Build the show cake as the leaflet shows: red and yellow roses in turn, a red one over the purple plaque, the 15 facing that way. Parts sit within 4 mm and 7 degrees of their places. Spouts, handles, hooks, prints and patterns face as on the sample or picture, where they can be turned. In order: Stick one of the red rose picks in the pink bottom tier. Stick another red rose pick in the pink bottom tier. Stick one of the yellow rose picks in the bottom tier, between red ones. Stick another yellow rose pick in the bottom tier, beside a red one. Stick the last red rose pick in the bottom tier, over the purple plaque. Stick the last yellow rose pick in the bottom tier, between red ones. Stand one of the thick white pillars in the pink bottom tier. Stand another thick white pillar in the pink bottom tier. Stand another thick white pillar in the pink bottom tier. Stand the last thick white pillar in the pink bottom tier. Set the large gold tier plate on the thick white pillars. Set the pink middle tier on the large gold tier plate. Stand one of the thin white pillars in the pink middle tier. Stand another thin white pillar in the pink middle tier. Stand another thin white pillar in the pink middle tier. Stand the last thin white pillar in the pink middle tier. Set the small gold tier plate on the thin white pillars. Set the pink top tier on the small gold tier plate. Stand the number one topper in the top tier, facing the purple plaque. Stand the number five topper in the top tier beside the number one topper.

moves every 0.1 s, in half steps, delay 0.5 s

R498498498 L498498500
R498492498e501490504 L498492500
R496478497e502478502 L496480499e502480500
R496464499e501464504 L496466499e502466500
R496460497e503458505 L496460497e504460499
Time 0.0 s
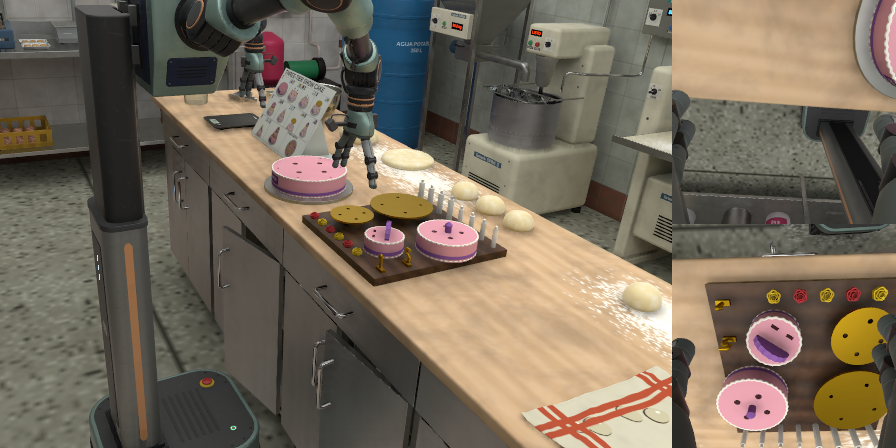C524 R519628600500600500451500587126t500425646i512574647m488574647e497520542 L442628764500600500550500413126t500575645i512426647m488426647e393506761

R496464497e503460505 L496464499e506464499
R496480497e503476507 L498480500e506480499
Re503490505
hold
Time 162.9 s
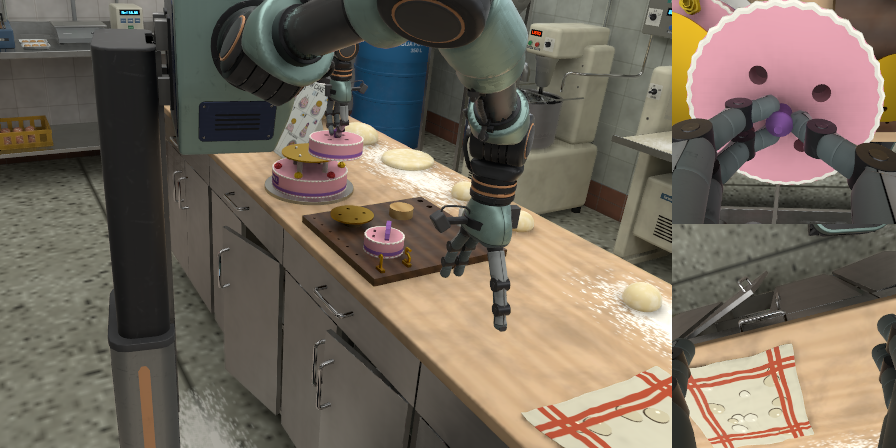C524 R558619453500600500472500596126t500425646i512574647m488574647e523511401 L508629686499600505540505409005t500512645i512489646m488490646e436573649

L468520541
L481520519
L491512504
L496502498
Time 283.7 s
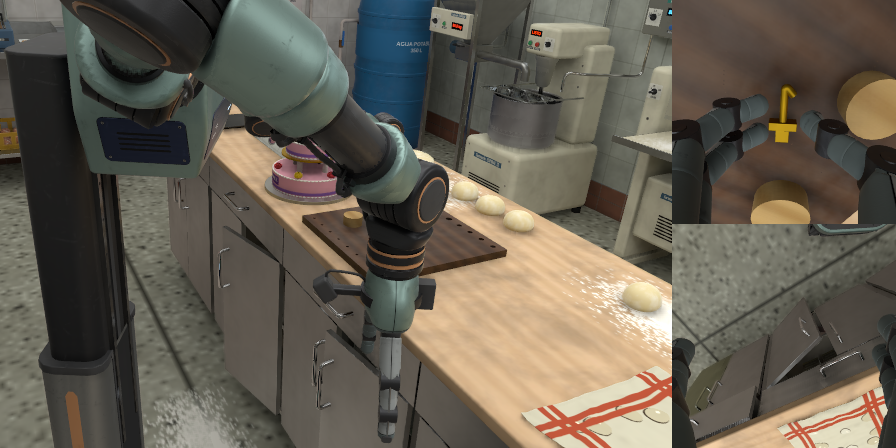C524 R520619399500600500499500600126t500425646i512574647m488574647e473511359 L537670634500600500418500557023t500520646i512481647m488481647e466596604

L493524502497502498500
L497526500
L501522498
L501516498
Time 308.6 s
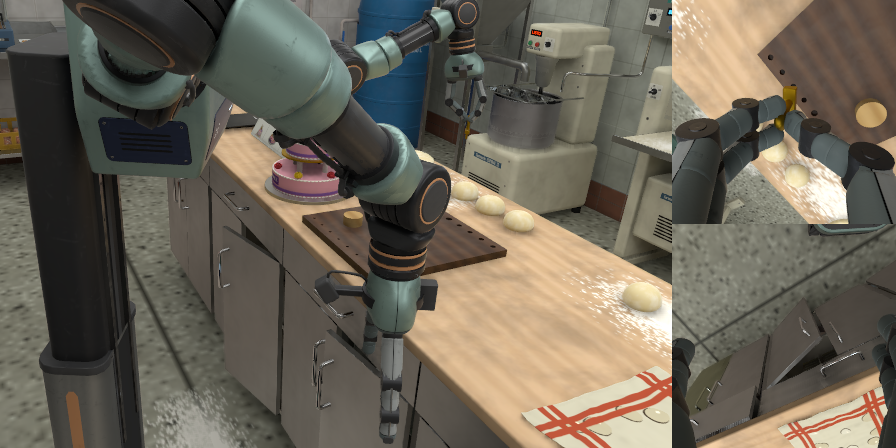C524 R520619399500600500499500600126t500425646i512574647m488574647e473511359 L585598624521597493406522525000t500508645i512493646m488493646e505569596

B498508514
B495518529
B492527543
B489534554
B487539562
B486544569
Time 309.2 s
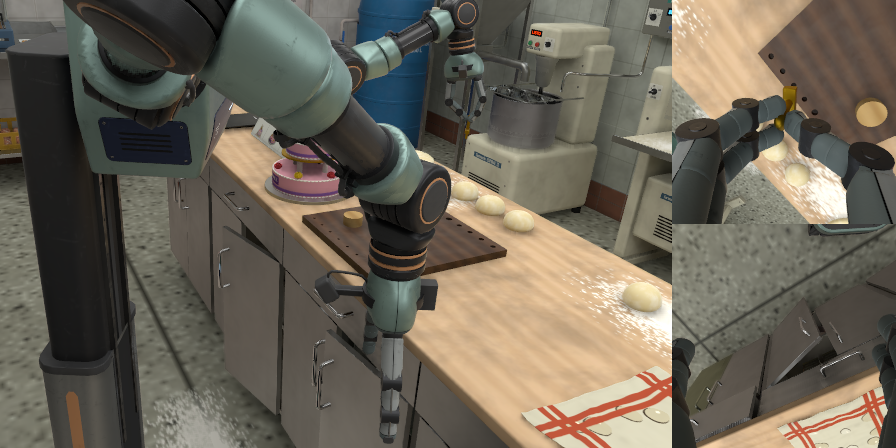C524 R521619400500600500499500600126t500425646i512574647m488574647e473511359 L585598625522597494406522524000t500508645i512493646m488493646e505569597

B486544570
B486542569
B487538563
B489534556
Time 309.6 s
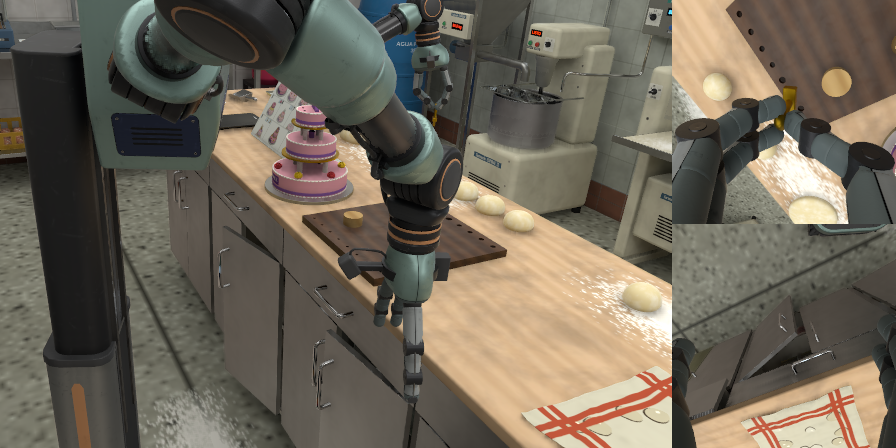C524 R529619426500600500484500599126t500425646i512574647m488574647e489511384 L559598659522597497403522510000t500508645i512493646m488493646e479569623

B491528546
B494519532
B497510517
hold
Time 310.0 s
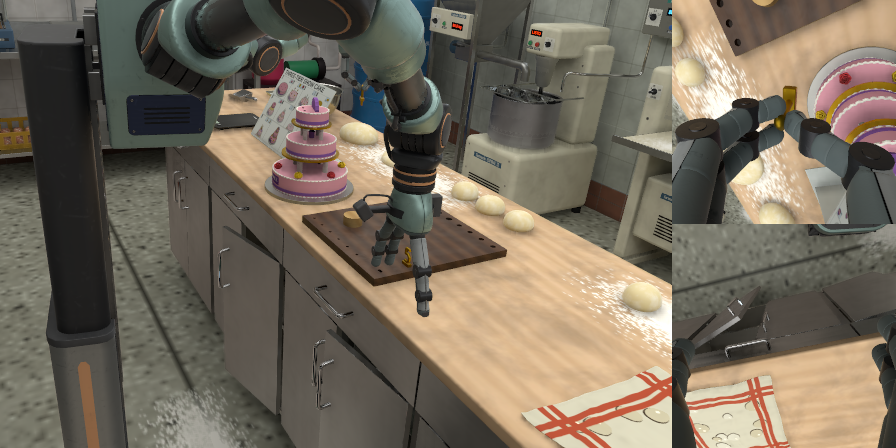C524 R532619464500600500466500594126t500425646i512574647m488574647e500511408 L518599698523597501403523492000t500508645i512493646m488493646e452569644

hold
hold
hold
hold
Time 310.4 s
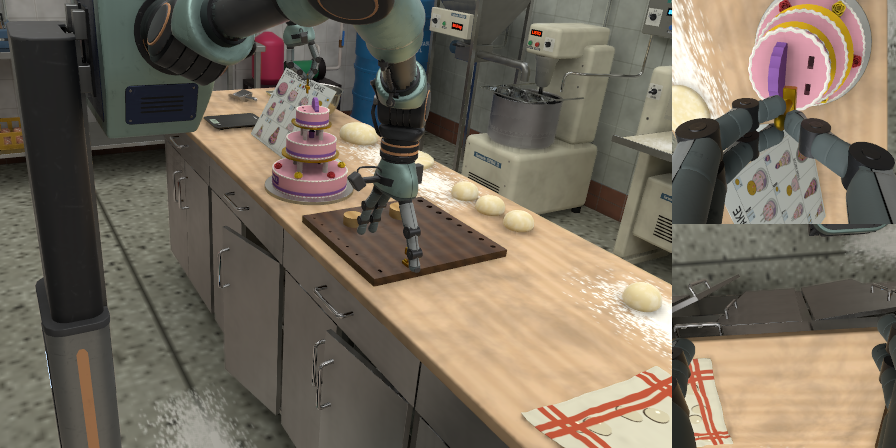C524 R529619491500600499453501588126t500425646i512574647m488574647e506511432 L482599721523597504405523478000t500508645i512493646m488493646e425569658

hold
hold
hold
hold
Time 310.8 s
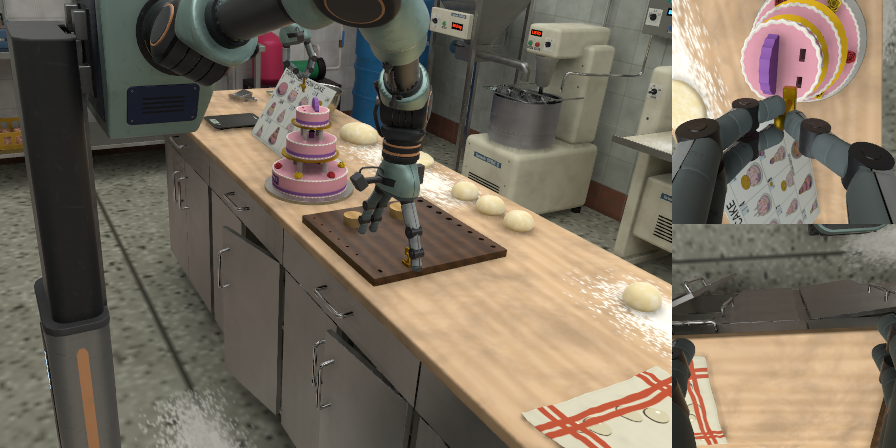C524 R531619491500600500453500588126t500425646i512574647m488574647e507511433 L482598720522597504405522478000t500508645i512493646m488493646e424569658

hold
L497508497500502496500
L492520497499506492500
L490528498499508487500
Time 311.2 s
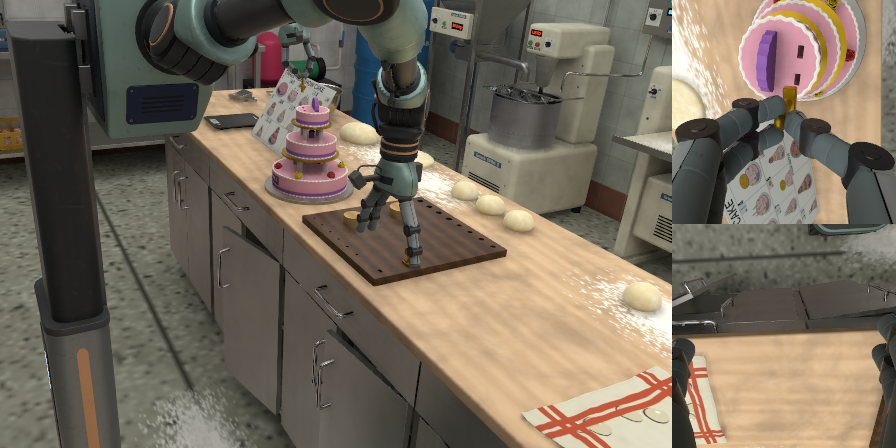C524 R530619492500600500452500588126t500425646i512574647m488574647e507511433 L481598721522597504405523478000t500508645i512493646m488493646e424569658

L490534498497508484500
L492530497498508486500
L497520497498506490500
L498508496499504494500
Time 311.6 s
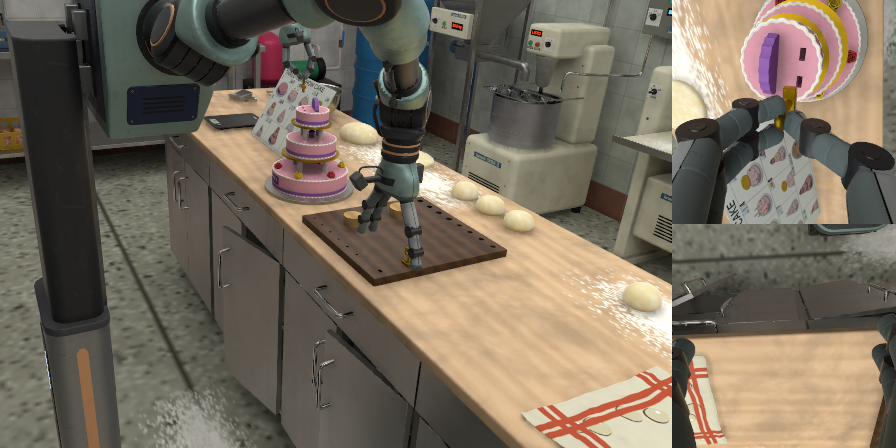C524 R530619491500600500453500588126t500425646i512574647m488574647e507511433 L482599720523597504405524478000t500508645i512493646m488493646e423570658

hold
L498500496500500500500
hold
hold
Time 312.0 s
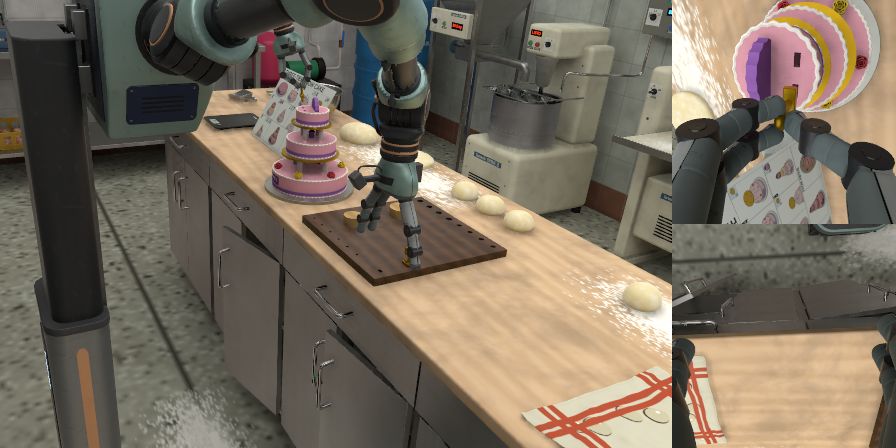C524 R530619491500600500453500588126t500425646i512574647m488574647e507511433 L480606720533594501407533483000t500508645i512493646m488493646e415574659

L497500499
L497504499
L499510498
L499514498
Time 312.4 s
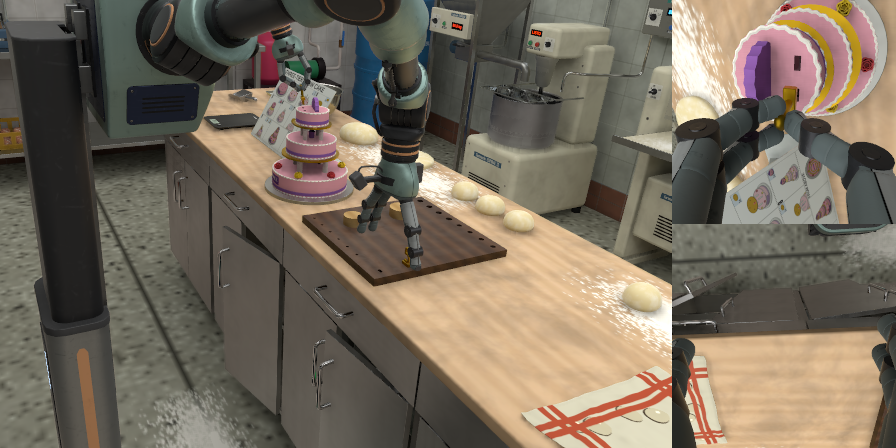C524 R530619491500600500453500588126t500425646i512574647m488574647e507511433 L480607720535594500408535485000t500508645i512493646m488493646e414575659

L499514498
L499512498
hold
hold
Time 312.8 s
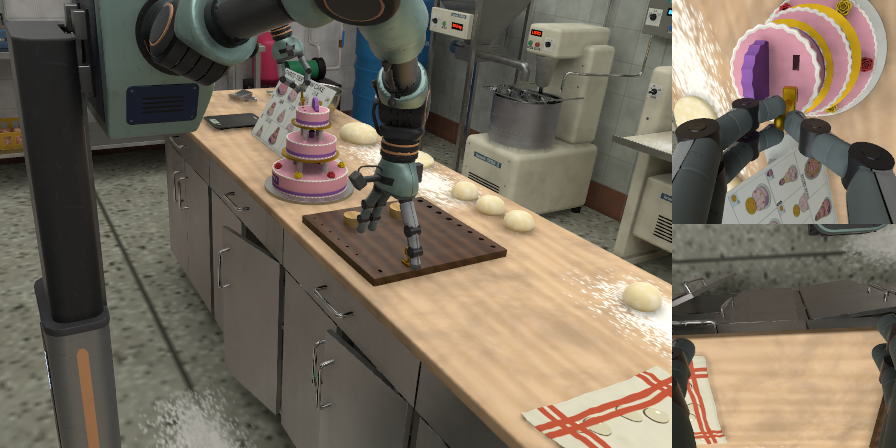C524 R530619491500600500453500588126t500425646i512574647m488574647e507511433 L480608720535594500408535485000t500508645i512493646m488493646e414575659

hold
hold
L499498498
L497490499
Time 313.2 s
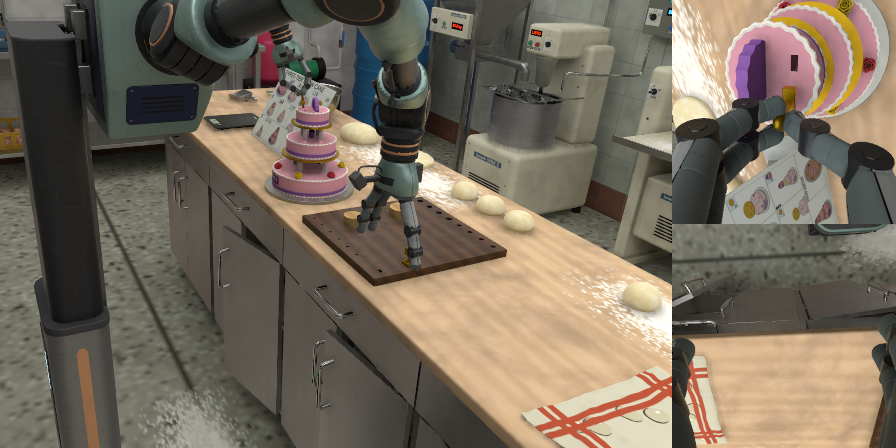C524 R530619491500600500453500588126t500425646i512574647m488574647e507511433 L481611720536593500408535485000t500507644i512493646m488493646e414576658

L497482499
L495478498
Lt500495498i500504498m500504498
hold
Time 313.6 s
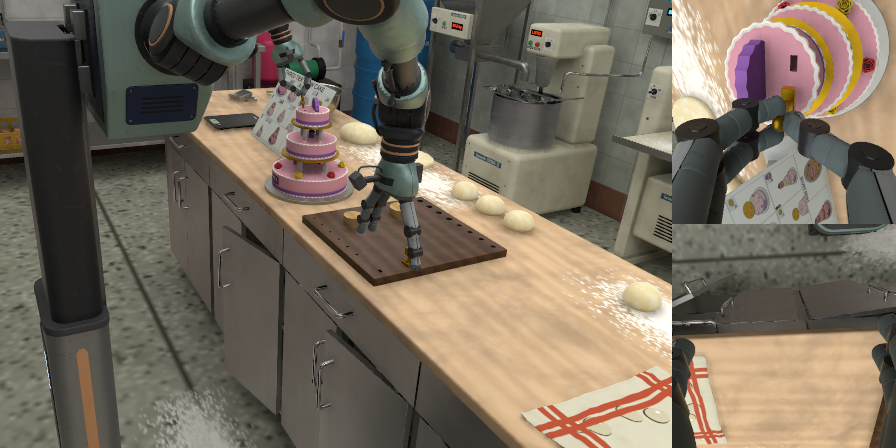C524 R530619491500600500453500588126t500425646i512574647m488574647e507511433 L481611720536593500408535485000t500507644i512493646m488493646e414576658

Li500504499
L499498498
L499498498498500501500
L499500498496502506500
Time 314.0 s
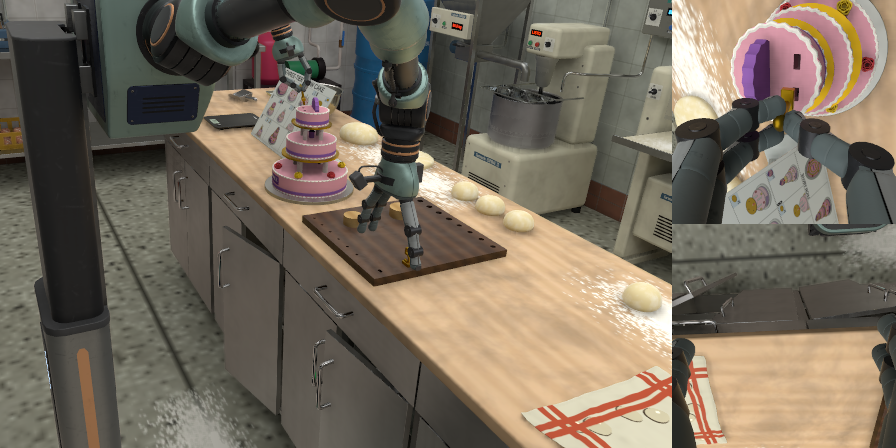C524 R530619491500600500453500588126t500425646i512574647m488574647e507511433 L480608720535594500408535485000t500507644i512493646m488493646e414575659

L499502498495504509500
L500500496498504505500
L498500496
L497506497
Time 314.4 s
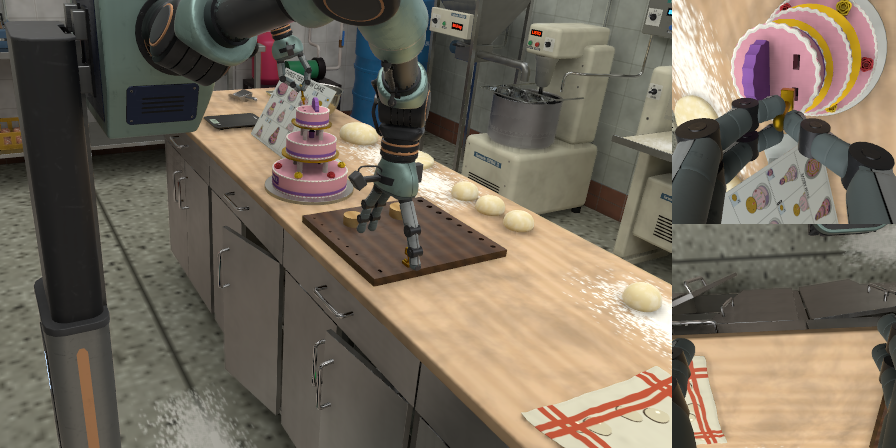C524 R530619491500600500453500588126t500425646i512574647m488574647e507511433 L480608720535594500408535485000t500507645i512493646m488492646e414575659

L497510499
L499514498
L499512498
L499508498
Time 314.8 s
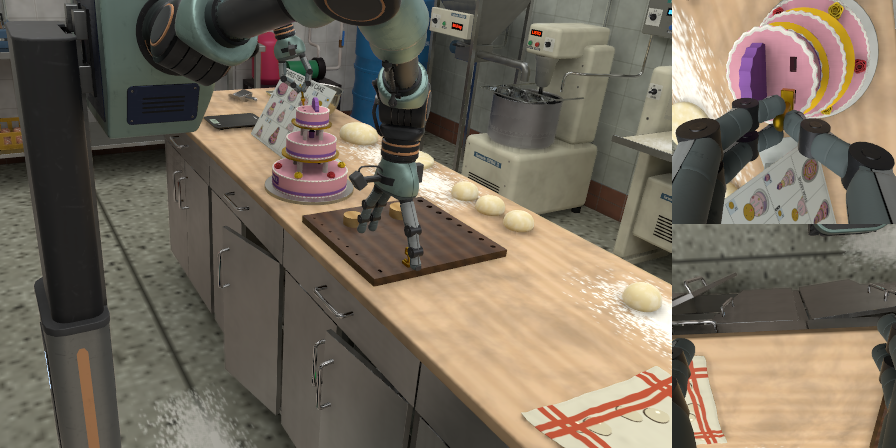C524 R530619491500600500453500588126t500425646i512574647m488574647e507511433 L481608720531595497406530486000t500507645i512493646m488493646e418573659

hold
hold
Lt500494497i500505497m500505498
hold
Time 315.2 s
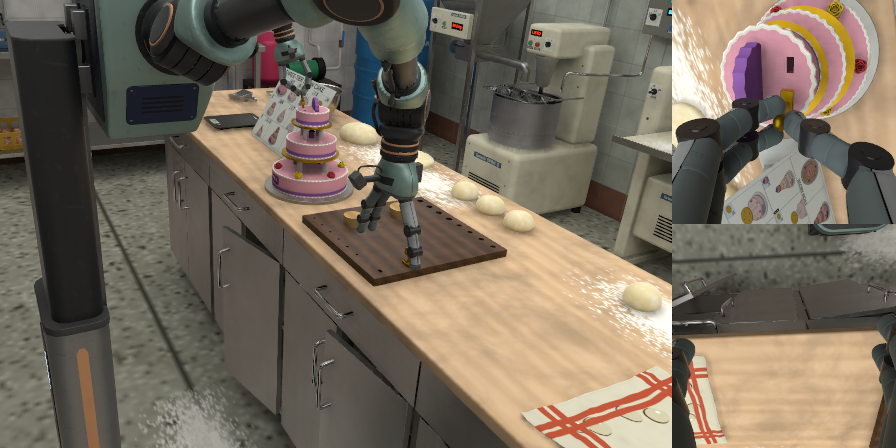C524 R530619491500600500453500588126t500425646i512574647m488574647e507511433 L481611720531595497406530486000t500507645i512493646m488493646e418573658

L499502498499500503500i500505498
L501506497498500505500t500495498i500504499m500505499
L504510498499500507500i500505498
L504510498498500510500t500494498i500506498m500506498
Lt500493497
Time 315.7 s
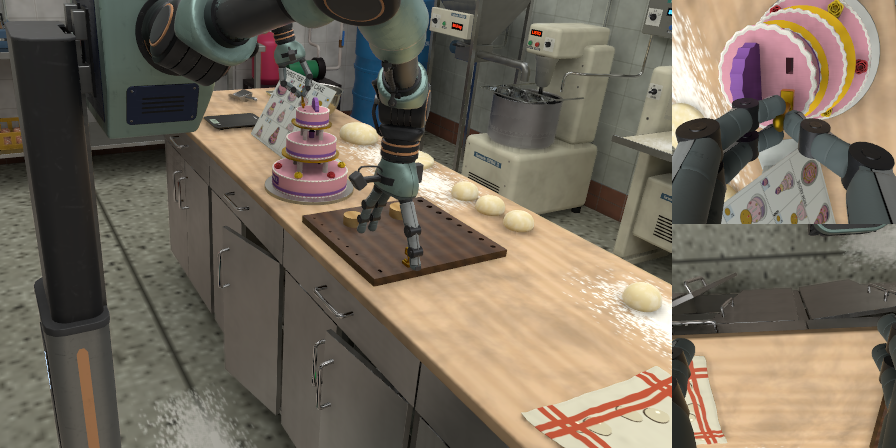C524 R530619491500600500453500588126t500425646i512574647m488574647e507511433 L481612720531595497406530486000t500507644i512493646m488493646e418574658

L499502498500500504500i500507497m500506497
hold
Lt500493497
hold
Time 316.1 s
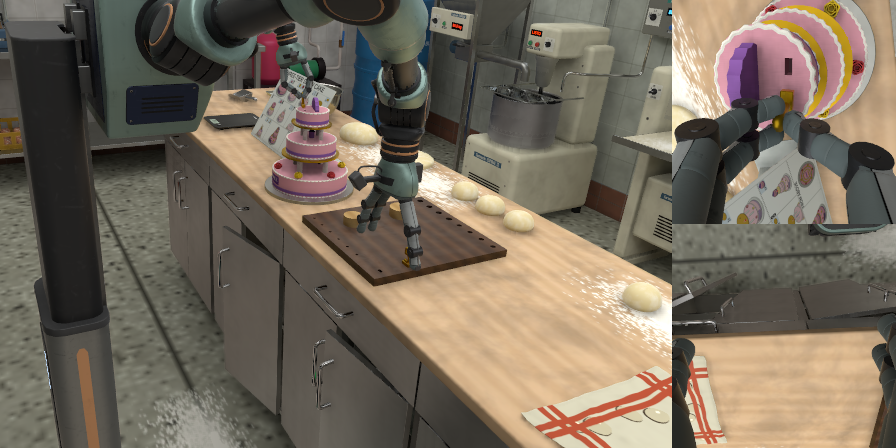C524 R530619491500600500453500588126t500425646i512574647m488574647e507511433 L481613720527596496405526486000t500507644i512493646m488493646e421572658

L500504500500500504500
L502508499499500507500
L504506498498500505500
hold
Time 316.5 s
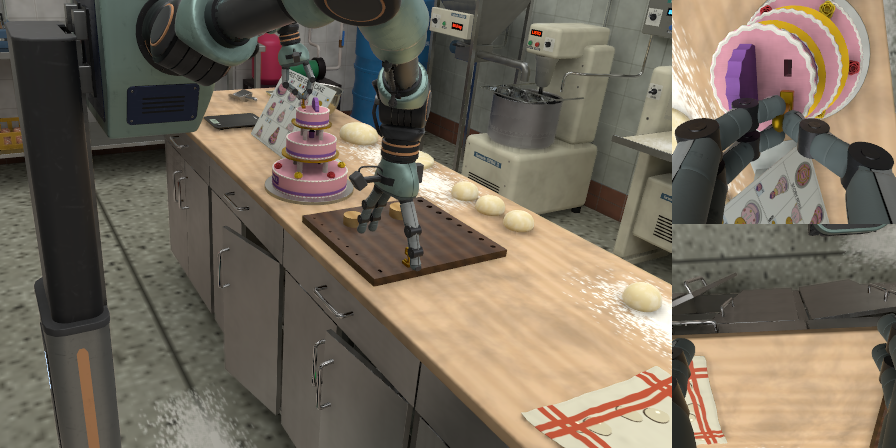C524 R530619491500600500453500588126t500425646i512574647m488574647e507511433 L482614720524597495404523486000t500507644i512493646m488494646e424570658

hold
L497504497
hold
hold
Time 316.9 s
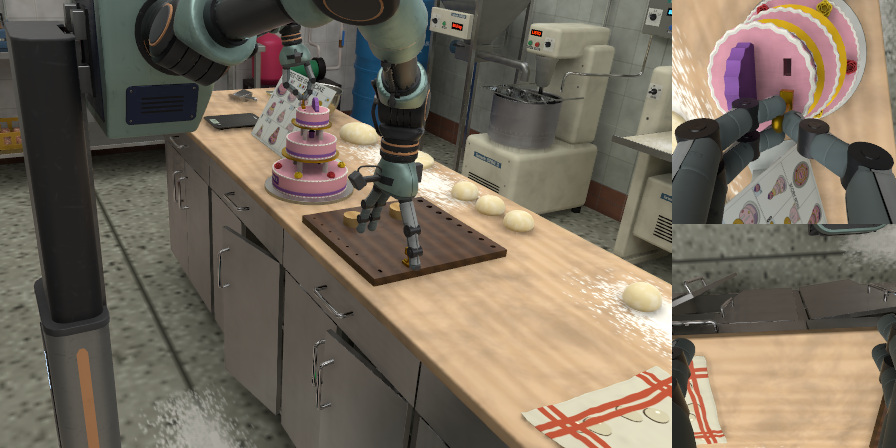C524 R530619491500600500453500588126t500425646i512574647m488574647e507511433 L482614720521598495403520486000t500506644i512493646m488494646e426568657

L498506496i500506498
Lt500496499i500504499m500504499
L497508497t500501500i500499500m500499500
L497510497t500504501i500497501m500497501
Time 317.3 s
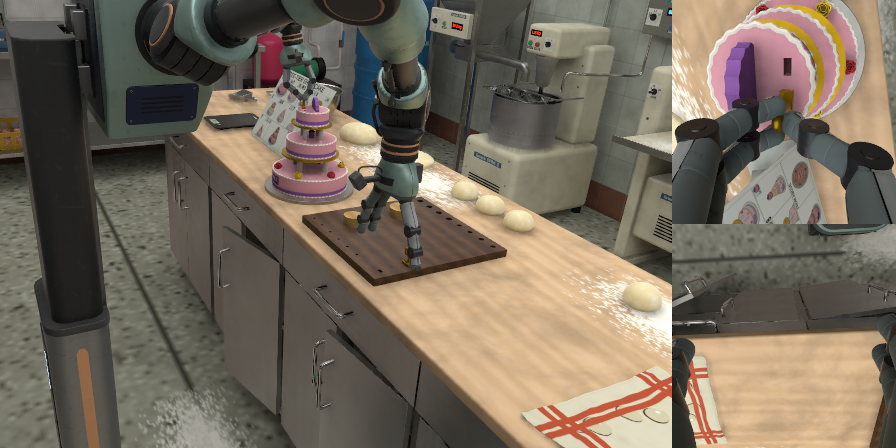C524 R530619491500600500453500588126t500425646i512574647m488574647e507511433 L482614720521598494403520485000t500506644i512493646m488494646e427567657

Lt500505502m500497501
Lt500505501
L497498499t500502500
hold
Lt500503500i500496500m500496500
Lt500505500i500494500m500494500
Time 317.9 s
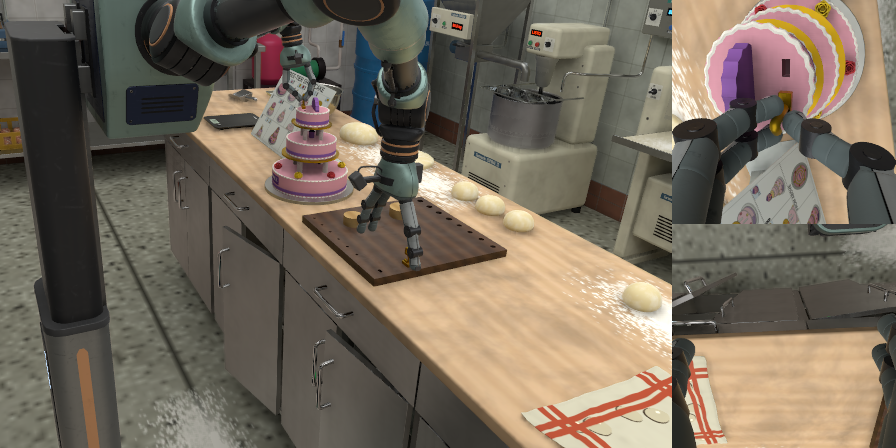C524 R530619491500600500453500588126t500425646i512574647m488574647e507511433 L482615720521598494403520485000t500509645i512491646m488491646e427568657

hold
hold
hold
hold
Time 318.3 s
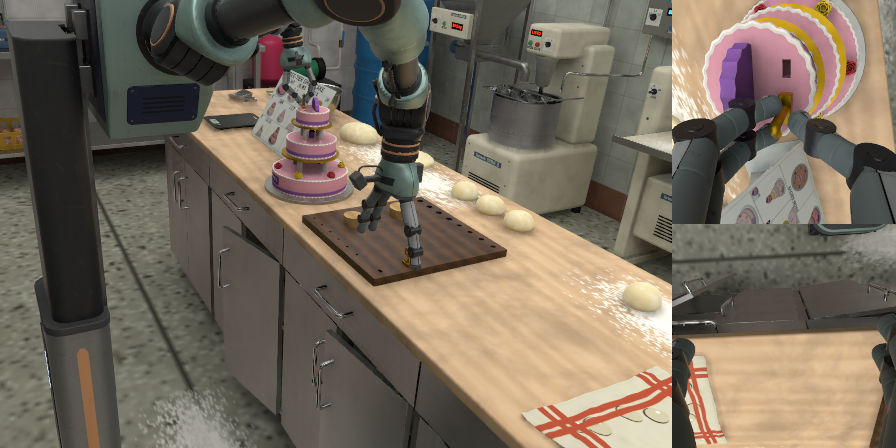C524 R530619491500600500453500588126t500425646i512574647m488574647e507511433 L482616720521598494403520485004t500511645i512490647m488490647e427568657

L498496496
L497484497
L497470497
L497464497
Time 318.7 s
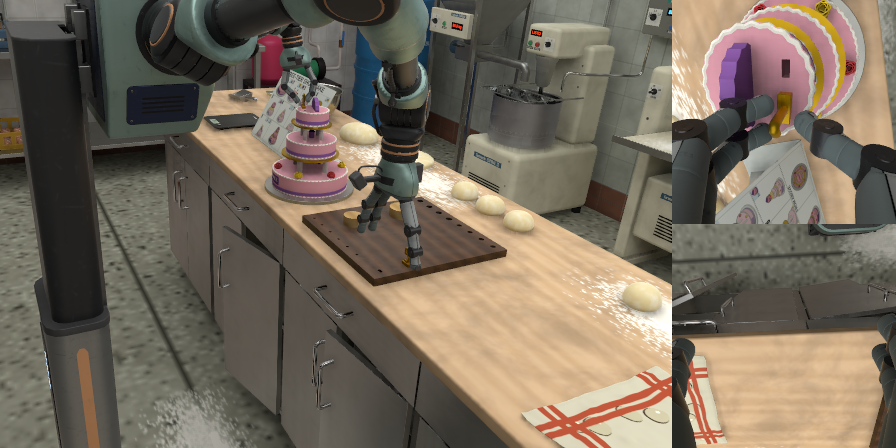C524 R530619491500600500453500588126t500425646i512574647m488574647e507511433 L482616720521598494403520485015t500516645i512484647m488484647e427568657

L497464497
L497476499
hold
hold
hold
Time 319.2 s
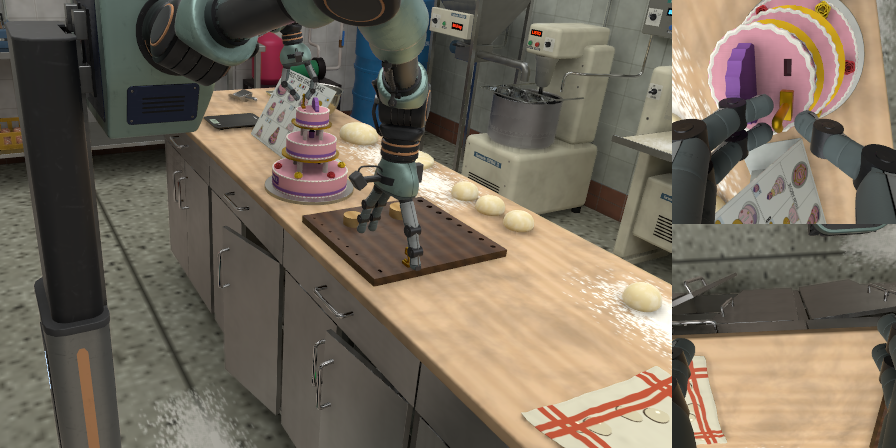C524 R530619491500600500453500588126t500425646i512574647m488574647e507511433 L482613720521598494403520485015t500516645i512484647m488484647e427567658

hold
hold
L496496495
hold
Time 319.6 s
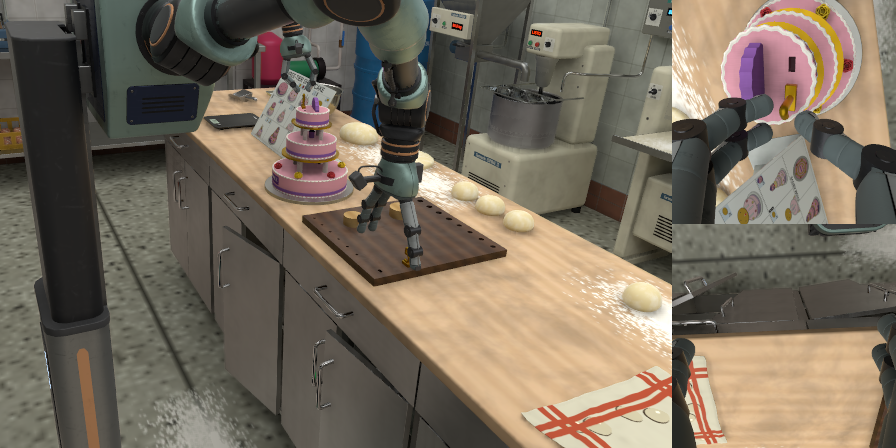C524 R530619491500600500453500588126t500425646i512574647m488574647e507511433 L482608721521598494403520485015t500516645i512484647m488484647e427565658

hold
L497498497
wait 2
L498480495500494500500
L500466487503488501500
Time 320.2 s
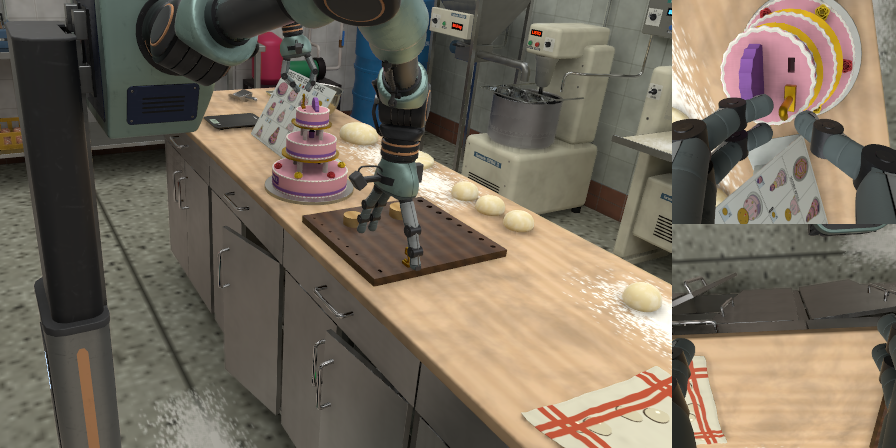C524 R530619491500600500453500588126t500425646i512574647m488574647e507511433 L482608720521598494403520485015t500516645i512484647m488484647e427566658

L505468463503482501500
L511482438502474499500
L514516425502468499500
L516552420502466499500
L515574423503464501500
L513580432503464501500
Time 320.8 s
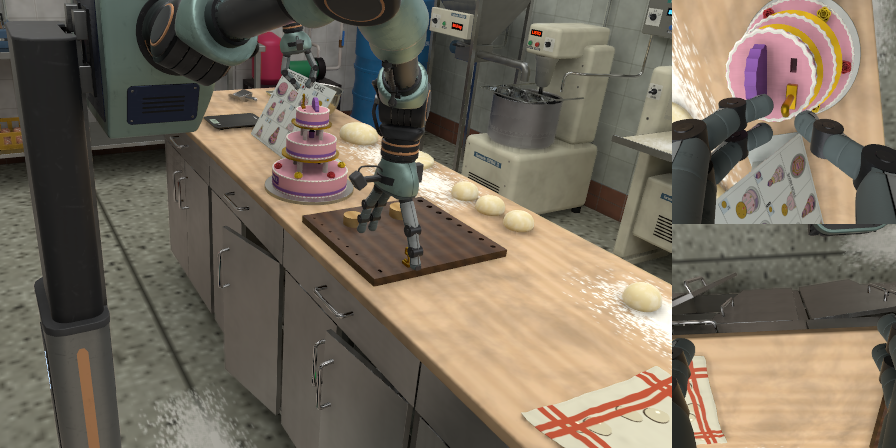C524 R530619491500600500453500588126t500425646i512574647m488574647e507511433 L482604719520598496404519481015t500516645i512484647m488484647e426567658

L513586437502464499500
L513588441502464499500
L511588447501464502500
L510592449501462502500
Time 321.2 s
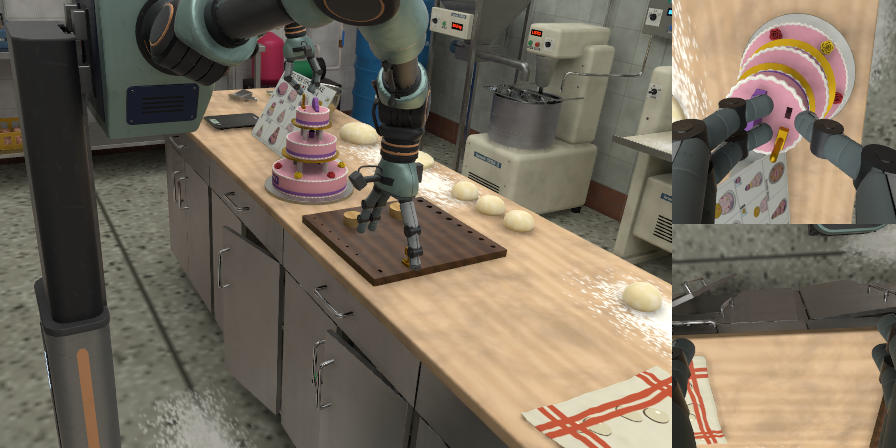C524 R530619491500600500453500588126t500425646i512574647m488574647e507511433 L486610703520598504412520458015t500516645i512484647m488484647e419586650

L509594456503464501500
L507590466503468503500
L504578474503472501500
L502554486503480501500
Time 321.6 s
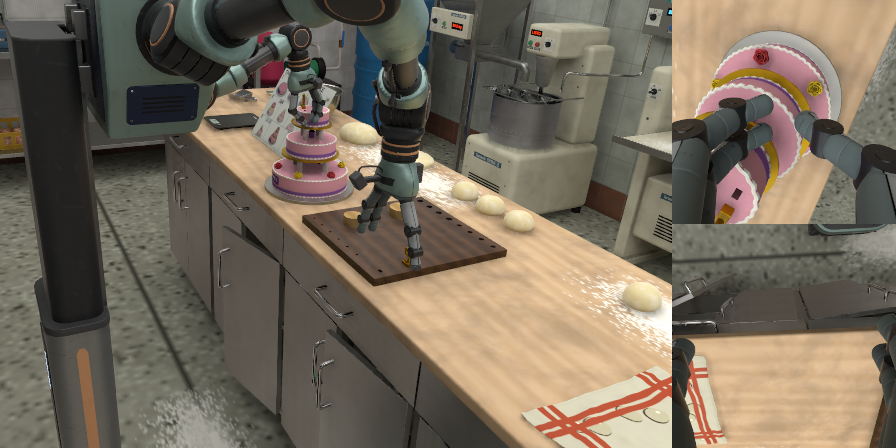C524 R530619491500600500453500588126t500425646i512574647m488574647e507511433 L489627691518598510424521438015t500516645i512484647m488484647e417597642

L498530495501488502500
L497510497
hold
L498496501
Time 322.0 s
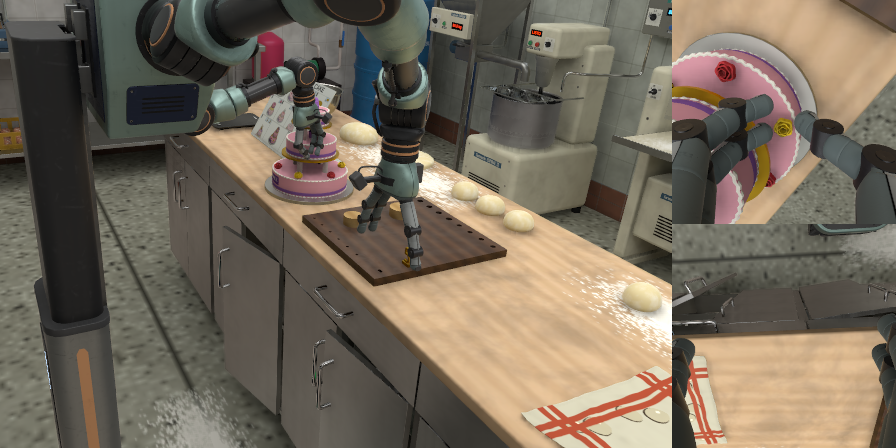C524 R530619491500600500453500588126t500425646i512574647m488574647e507511433 L491648681512598516443520420015t500516645i512484647m488484647e418606630

L498496501
B499498494
B497495482
B495490467
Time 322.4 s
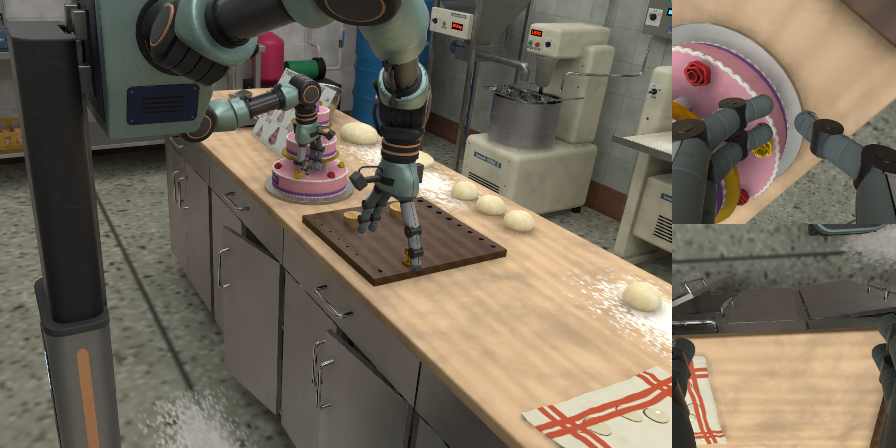C524 R530619491500600500453500588126t500425646i512574647m488574647e507511433 L491656679510598518452521415015t500516645i512484647m488484647e419608626

B492486455
B490483444
B489481436
B488480429
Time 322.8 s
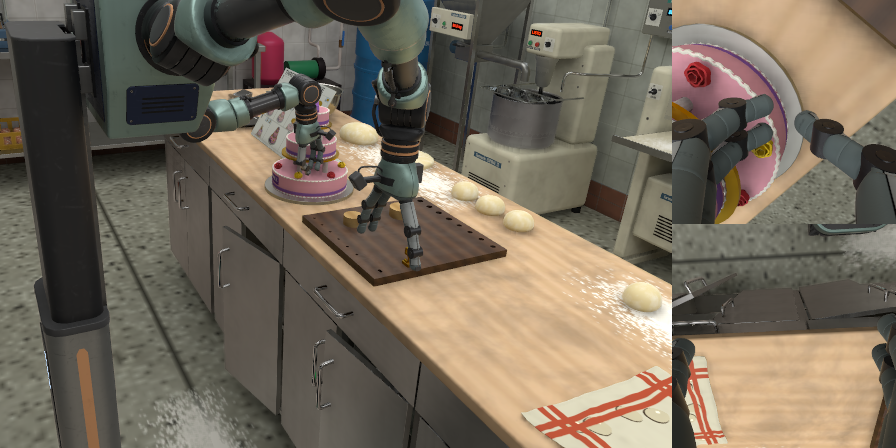C524 R529619489500600500454500589126t500425646i512574647m488574647e504511430 L493656678510598518450520416015t500516645i512484647m488484647e422608624

B487479426
B488479429
B488480429
B489482436
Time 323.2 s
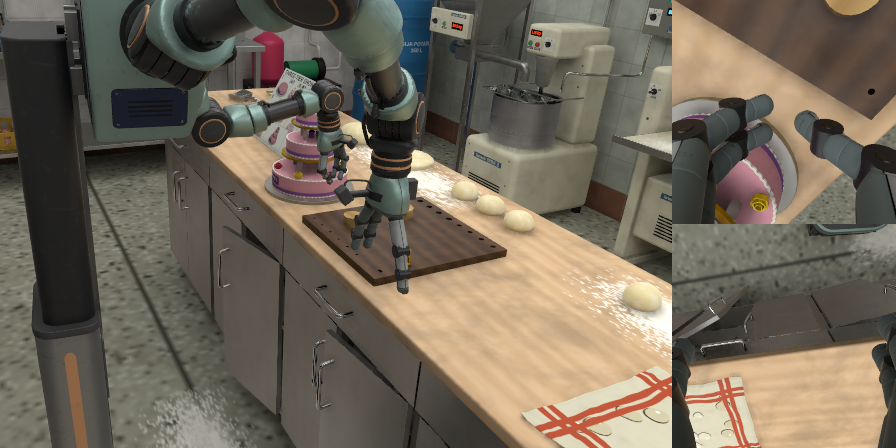C524 R524619469500600500465500594126t500425646i512574647m488574647e493511414 L511656661512598517440521422015t500516645i512484647m488484647e432608617

B490484444
B493487456
L498500506498500499500 B495490467
B497494481
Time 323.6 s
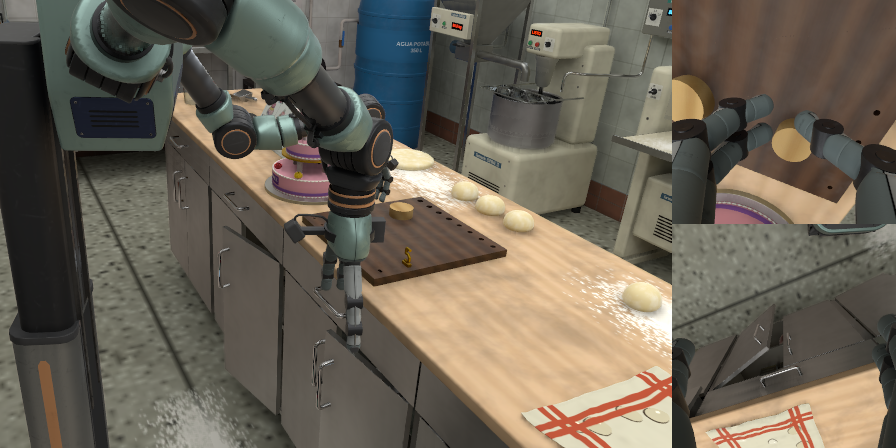C524 R507619434500600500486500599126t500425646i512574647m488574647e465511387 L536656624515598514425521437015t500516645i512484647m488484647e450608599

L501502506
hold
hold
hold
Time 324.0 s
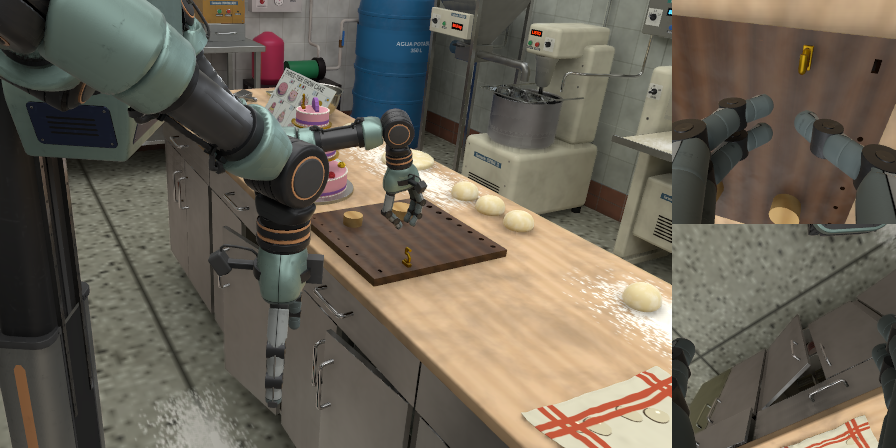C524 R489619409500600501503499600126t500425646i512574647m488574647e439511372 L550655591518598511415521451015t500516645i512484647m488484647e461608582

hold
hold
L496512502
L496528507
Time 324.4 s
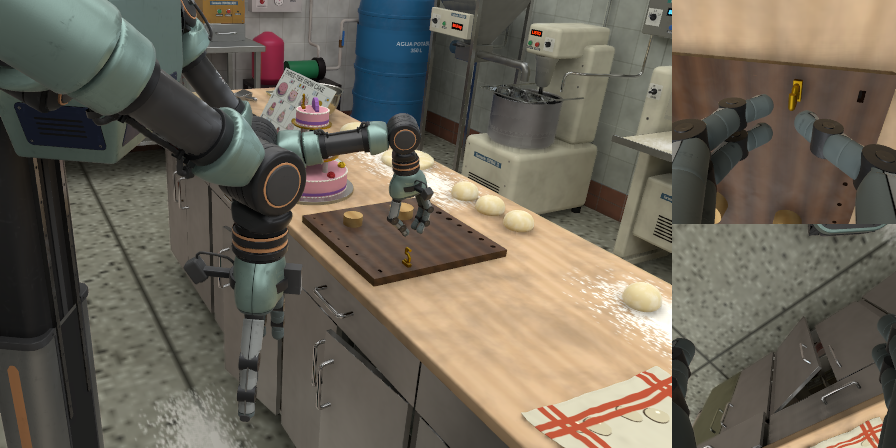C524 R485619405500600500507500600126t500425646i512574647m488574647e434510369 L553656585518598510414521454015t500516645i512484647m488484647e463608579

L495544508
L496550507
L496542502
L497528501
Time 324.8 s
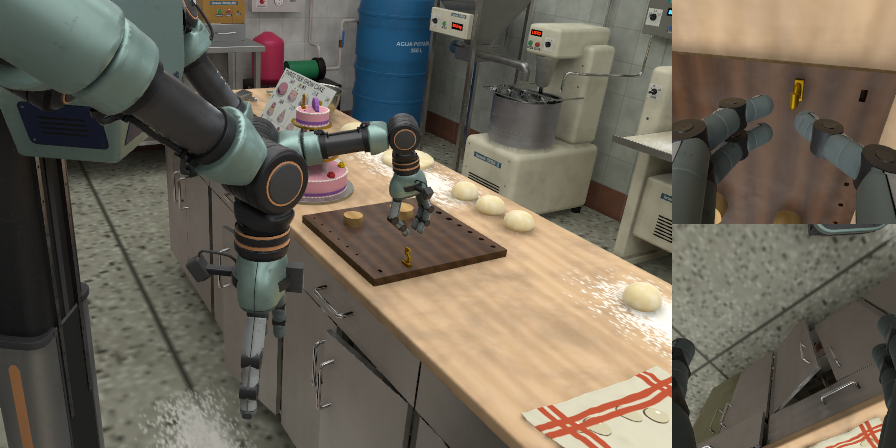C524 R485619406500600500507500600126t500425646i512574647m488574647e434511369 L553656586518598510414521454015t500516645i512484647m488484647e463608579

L497512501
hold
hold
hold
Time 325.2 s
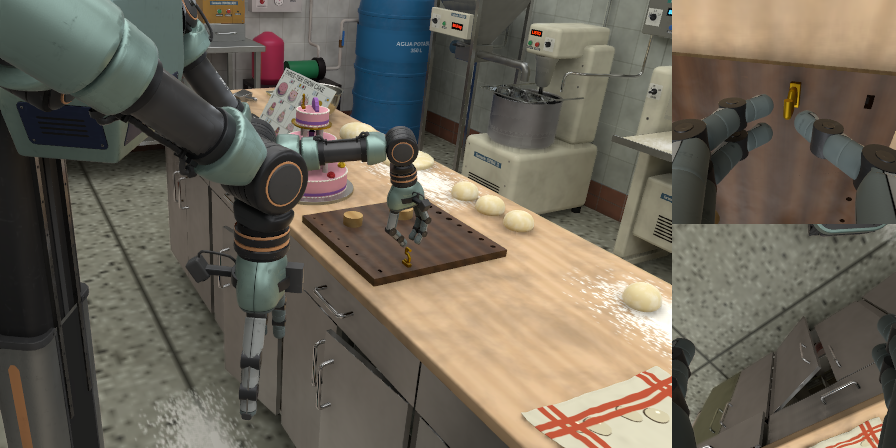C524 R485619406500600500507500600126t500425646i512574647m488574647e434511369 L552664587518598510414521454015t500516645i512484647m488484647e462609578

hold
hold
L501498503
hold
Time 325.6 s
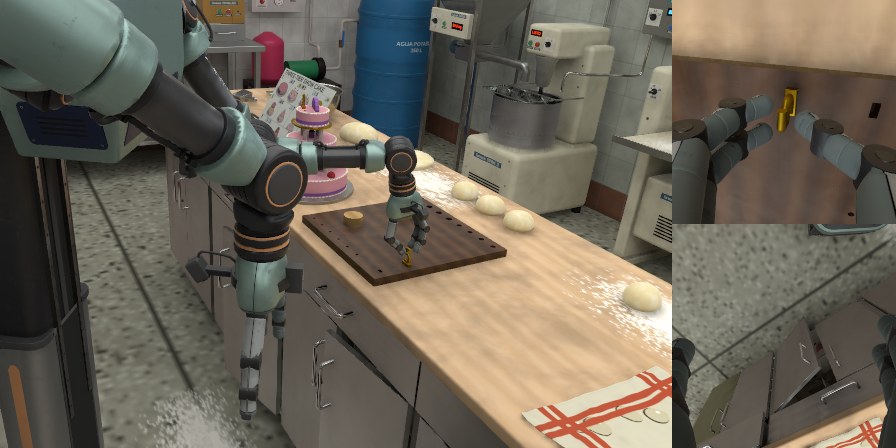C524 R485619406500600500507500600126t500425646i512574647m488574647e434511369 L552668587518598510414521454015t500516645i512484647m488484647e462609578

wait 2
Lt500496501i500506500m500506500
hold
Lt500495500i500506500m500506500
Lt500494500i500506500m500506500
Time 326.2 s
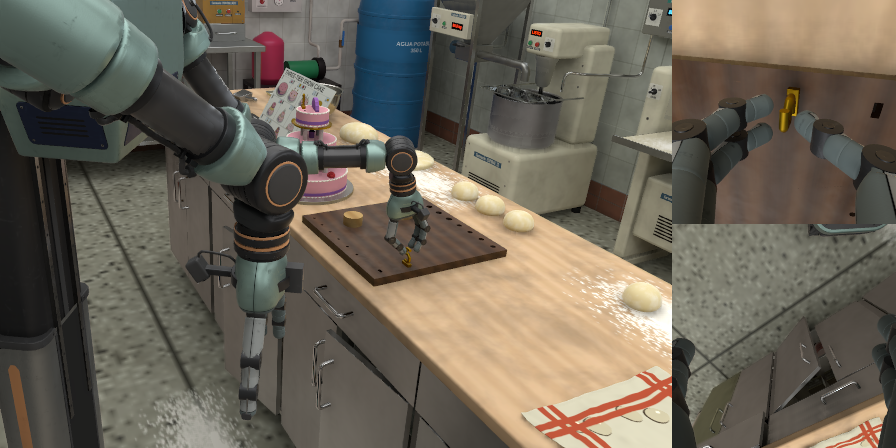C524 R485619406500600500507500600126t500425646i512574647m488574647e434511369 L552668587518598510414521454015t500516645i512484647m488484647e462609578

Lt500494500i500506500m500506500
L497496501t500498499i500502499m500502499
L497486501t500495496i500504497m500504497
L499470502t500491495i500507496m500507496
L499450504500506500500t500489495
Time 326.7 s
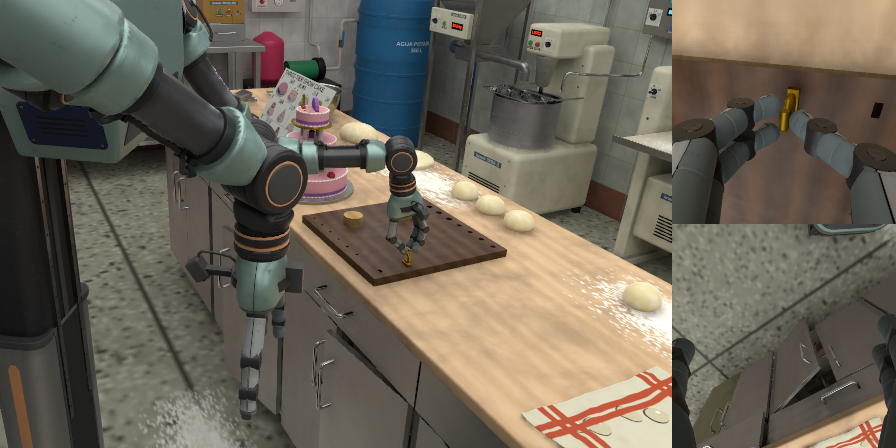C524 R485619406500600500507500600126t500425646i512574647m488574647e434511369 L552668587518598510414521454005t500512646i512490647m488490647e462609578

L499432509500514500500t500490496
L499416516500520500500i500507497m500507497
L502406523500524500500t500491496
L504402531500526500500
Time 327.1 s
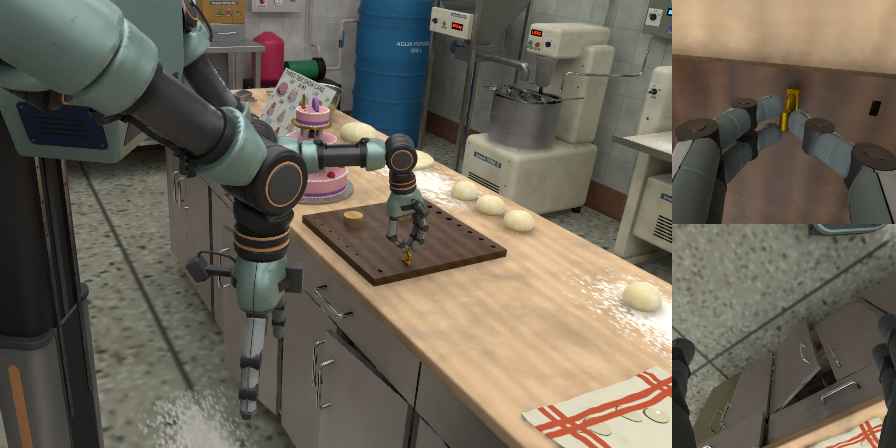C524 R485619406500600500507500600126t500425646i512574647m488574647e434511369 L552666587518598510414521454002t500511646i512491647m488492647e462609578

L506404535500526500500
L507404540499526502500t500494497i500505498m500505498
L506408545499524502500
L507412548500524500500
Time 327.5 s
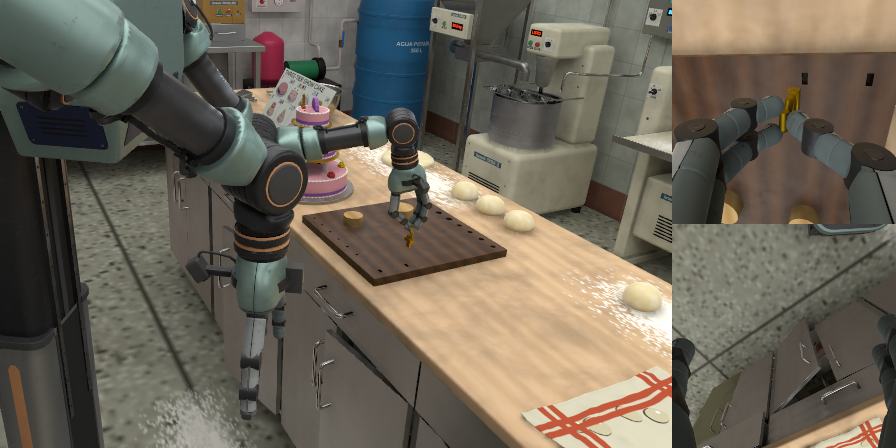C524 R485619406500600500507500600126t500425646i512574647m488574647e434511369 L553651589520598508409521464001t500510645i512492646m488492646e462608582

L508412553500526500500
L509414559500526500500
L512416563500526500500
L512426565500526500500
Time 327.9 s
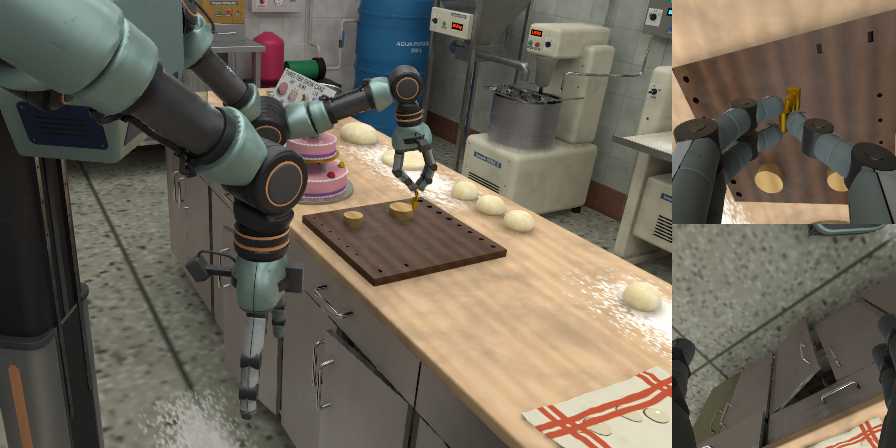C524 R485619406500600500507500600126t500425646i512574647m488574647e434511369 L555630597520598504404521483002t500510645i512492646m488492646e467600592

L512428573500526500500
L513438575500524500500
L514450574503522499500
L512468563503518499500
